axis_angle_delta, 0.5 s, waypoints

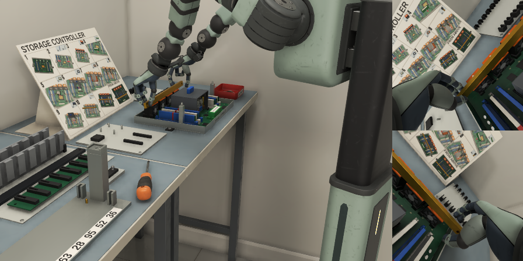R 653 -119 59, 1 1 -100, 94 34 1, 44, tips 12 11 104, 20 68 105, 5 68 105, -8 34 55. L 560 131 61, -8 -3 -100, -94 -34 9, 3, tips 11 -30 104, 20 -47 105, 3 -45 105, -8 -36 47. Base. Camera -434 1052 481, 61 -71 -36, -75 -66 2

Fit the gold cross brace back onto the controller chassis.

right position: 0.8 -0.1 -0.2; gripper: 4.4; thumb: 0.0 0.0 0.0; index: 0.0 0.1 0.0; middle: 0.0 0.0 0.0; ring: 0.0 0.0 -0.1
left position: 0.6 0.3 0.0; rotation: -0.34 0.94 0.00 20.8; gripper: 0.0; thumb: 0.2 -1.9 -0.7; index: -0.2 1.0 -0.4; middle: 0.1 1.0 -0.5; ring: 0.0 0.0 0.0
base: 0.0 0.0 0.0
